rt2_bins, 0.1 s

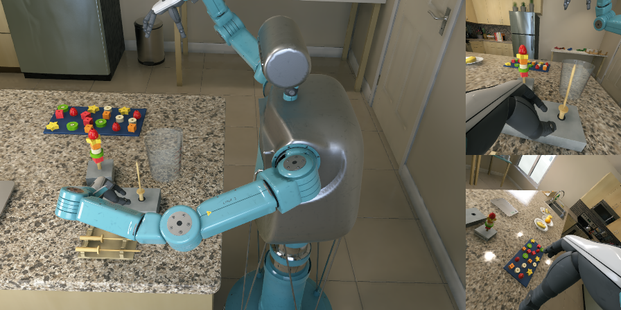R 448 -348 384, 0 0 -100, 100 0 0, 96, tips 15 -12 123, 21 106 124, 4 106 125. L 533 114 85, -62 -32 -71, -47 88 1, 14, tips 16 -27 124, 15 -67 125, 7 -44 70. Base. Camera 258 1056 991, -3 -79 -62, -100 1 4

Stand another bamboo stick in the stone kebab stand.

0 128 128 128 128 128 128 0 128 128 128 128 128 128 128 128 128 130 132 129 134 116 123 217 128 128 128 128 128 128 128 128 128 128 128 128
